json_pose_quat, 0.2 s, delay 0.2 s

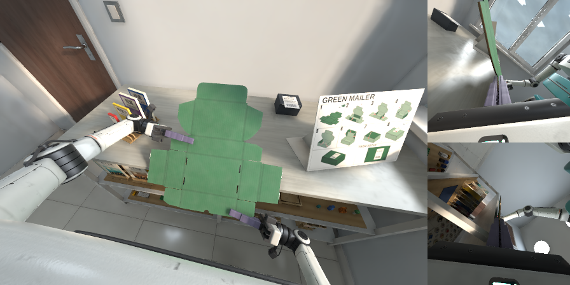R 319 -26 712, 17 98 14, -58 -1 82, 3. L 511 181 878, -10 -99 -12, -69 -2 72, 2. Base. Head 11 49. Camera 147 15 1314, 64 13 -75, 19 -98 0
{"right": {"position": [0.319, -0.026, 0.712], "rotation": [0.285, -0.140, 0.642, 0.698], "gripper": 0.003}, "left": {"position": [0.511, 0.181, 0.878], "rotation": [0.628, 0.682, -0.309, 0.212], "gripper": 0.002}, "base": [0.000, 0.000, 0.000], "head": [0.193, 0.855]}

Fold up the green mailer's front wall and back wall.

{"right": {"position": [0.310, -0.025, 0.731], "rotation": [0.185, -0.035, 0.679, 0.710], "gripper": 0.000}, "left": {"position": [0.512, 0.180, 0.875], "rotation": [0.615, 0.672, -0.334, 0.241], "gripper": 0.000}}
